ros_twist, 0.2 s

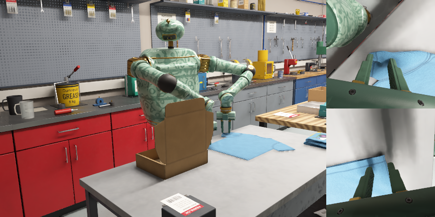R 349 13 28, 0 1 -100, -99 -12 0, 28. L 259 253 30, 1 0 -100, 77 63 1, 30. Base. Camera 1516 -1028 525, -82 54 -19, 55 83 -4

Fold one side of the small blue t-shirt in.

right_twist: {linear: {x: 0.019, y: 0.000, z: -0.029}, angular: {x: 0.00, y: 0.00, z: 0.00}}
right_gripper: {position: 0.028}
left_twist: {linear: {x: 0.029, y: -0.031, z: -0.027}, angular: {x: 0.00, y: 0.00, z: 0.00}}
left_gripper: {position: 0.030}
cmd_vel: {linear: {x: 0.000, y: 0.000}, angular: {z: 0.00}}
